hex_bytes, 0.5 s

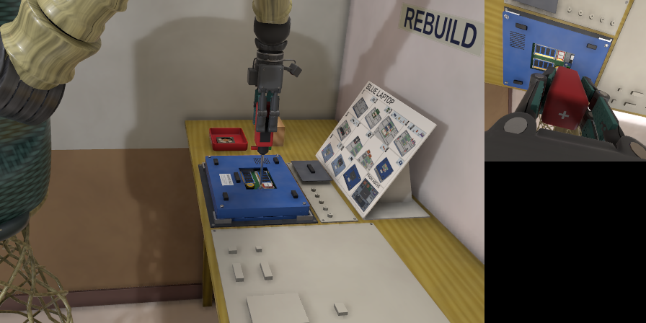R 77 394 1151, 0 100 0, 12 0 -99, 41. Camera 607, 2 40 92, 100 -5 0

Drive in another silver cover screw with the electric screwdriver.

7FC8088B480D7F9804B7C
